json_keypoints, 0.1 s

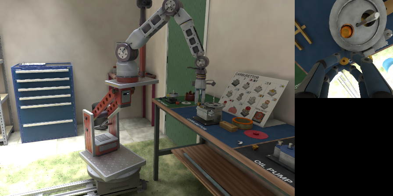R 689 222 105, 0 0 -100, 68 -73 0, 0, tips 19 -4 146, 18 6 146, -18 4 146, -18 -5 146. Base. Camera 1515 -885 473, -75 62 -25, 63 77 1
{"arm": {"points": [689.5, 222.2, 224.6, 682.5, 229.1, 104.6, 696.1, 214.5, 104.6], "thumb": [18.8, -3.6, 146.2], "index": [18.4, 6.1, 146.4], "middle": [-18.4, 4.5, 146.4], "ring": [-18.4, -5.3, 146.0]}, "base": [0.0, 0.0, 0.000]}

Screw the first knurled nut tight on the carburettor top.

{"arm": {"points": [688.7, 221.6, 224.5, 687.1, 231.7, 104.6, 691.3, 212.1, 104.5], "thumb": [18.1, 18.2, 133.3], "index": [18.4, -25.5, 126.5], "middle": [-18.4, -27.3, 125.5], "ring": [-18.4, 25.5, 126.2]}, "base": [-0.1, -0.2, 0.000]}
